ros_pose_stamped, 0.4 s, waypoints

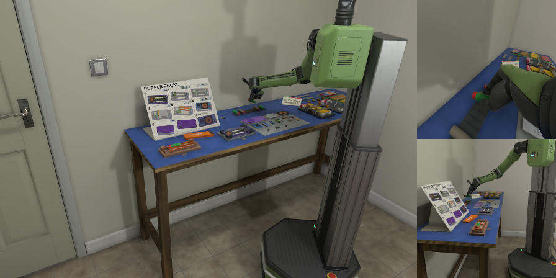R 335 -631 91, 28 -40 -87, -68 -72 11, 4, tips 15 33 124, 16 59 126, 6 45 63, -11 43 56. Base. Camera 472 1301 722, 7 -90 -44, -100 -8 1
pose: {position: {x: 0.3352, y: -0.6306, z: 0.0907}, orientation: {x: 0.904, y: -0.344, z: 0.210, w: 0.142}}
gripper: {position: 0.0040}
thumb: {thumb_x: 0.0150, thumb_y: 0.0330, thumb_z: 0.1244}
index: {index_x: 0.0162, index_y: 0.0592, index_z: 0.1261}
middle: {middle_x: 0.0064, middle_y: 0.0447, middle_z: 0.0630}
ring: {ring_x: -0.0107, ring_y: 0.0427, ring_z: 0.0559}
base: {forward: 0.0000, left: 0.0000, turn_left: 0.000}

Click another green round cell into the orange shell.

pose: {position: {x: 0.3260, y: -0.5600, z: 0.1043}, orientation: {x: 0.965, y: -0.117, z: 0.212, w: 0.098}}
gripper: {position: 0.0000}
thumb: {thumb_x: 0.0159, thumb_y: 0.0443, thumb_z: 0.1206}
index: {index_x: 0.0175, index_y: 0.0470, index_z: 0.1219}
middle: {middle_x: 0.0064, middle_y: 0.0448, middle_z: 0.0630}
ring: {ring_x: -0.0102, ring_y: 0.0424, ring_z: 0.0562}
base: {forward: 0.0000, left: 0.0000, turn_left: -0.001}
